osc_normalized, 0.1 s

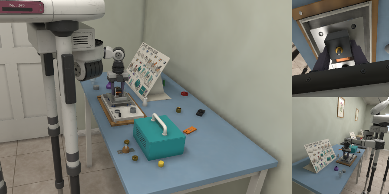R 494 221 910, 0 1 -100, 98 -18 0, 44. Base. Camera -107 -986 1490, 50 76 -41, 85 -52 7

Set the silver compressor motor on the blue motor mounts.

[0.000, 0.000, 0.000, 0.000, 0.000, 0.000, 0.38, 0.000, 0.000, 0.000]
